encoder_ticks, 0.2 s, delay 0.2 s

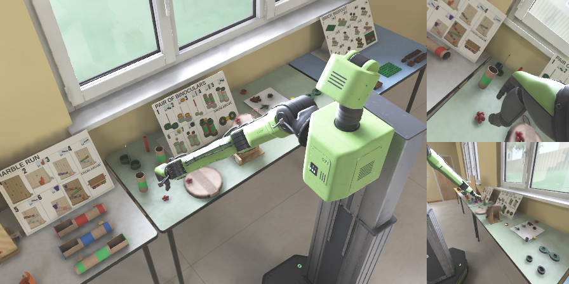R joints 3 41 67 -65 85, 401 -596 101, 3 -7 -100, 10 -99 7, 24, tips 15 20 124, 15 74 125, 7 43 75, -10 40 66. Torso joints 811. Base. Camera 760 536 1480, -34 -63 -70, -85 53 -6
2086,2510,2810,1313,3010,24,15,20,124,15,74,125,7,43,75,-10,40,66,811,0,0,2048

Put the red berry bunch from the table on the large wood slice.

2081,2515,2829,1298,3013,24,15,20,124,15,74,125,7,43,74,-10,40,66,785,0,0,2048
